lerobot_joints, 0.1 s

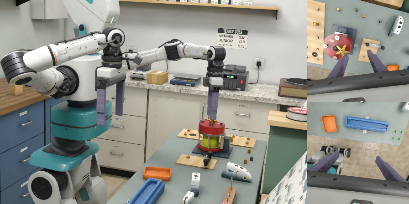R joints -23 109 54 118 121 -106 45, 320 -340 271, 0 0 -100, 0 -100 0, 128. L joints 109 24 -101 68 -73 93 -115, 560 158 192, 1 0 -100, 37 -93 1, 66. Torso joints 370. Base. Camera 877 -1585 654, -31 92 -23, 94 33 5
{"right_j1.pos": -23.0, "right_j2.pos": 109.0, "right_j3.pos": 54.3, "right_j4.pos": 118.3, "right_j5.pos": 120.5, "right_j6.pos": -106.3, "right_j7.pos": 45.1, "right_grip.pos": 100, "left_j1.pos": 108.9, "left_j2.pos": 23.9, "left_j3.pos": -100.9, "left_j4.pos": 68.1, "left_j5.pos": -73.0, "left_j6.pos": 93.2, "left_j7.pos": -115.1, "left_grip.pos": 52, "t1.pos": 369.6, "forward.pos": 0.0, "left.pos": 0.0, "turn_left.pos": 0.0}

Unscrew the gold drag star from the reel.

{"right_j1.pos": -23.0, "right_j2.pos": 108.9, "right_j3.pos": 54.2, "right_j4.pos": 118.2, "right_j5.pos": 120.5, "right_j6.pos": -106.3, "right_j7.pos": 45.1, "right_grip.pos": 100, "left_j1.pos": 109.1, "left_j2.pos": 29.2, "left_j3.pos": -99.7, "left_j4.pos": 71.0, "left_j5.pos": -74.3, "left_j6.pos": 95.2, "left_j7.pos": -132.6, "left_grip.pos": 52, "t1.pos": 369.5, "forward.pos": 0.0, "left.pos": 0.0, "turn_left.pos": 0.0}
